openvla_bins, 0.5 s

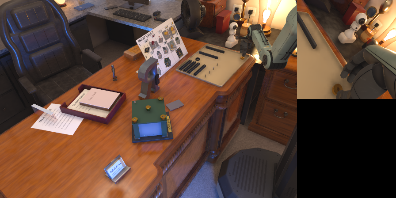R 686 -334 1735, 8 76 65, 20 -65 73, 30, tips 20 32 149, 31 80 150, 8 81 150, -13 48 80. Base. Camera 983, -8 -76 -65

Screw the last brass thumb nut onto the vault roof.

130 147 144 127 127 129 66 128 128 128 128 128 128 128 128 128 128 128 128 128 128 128
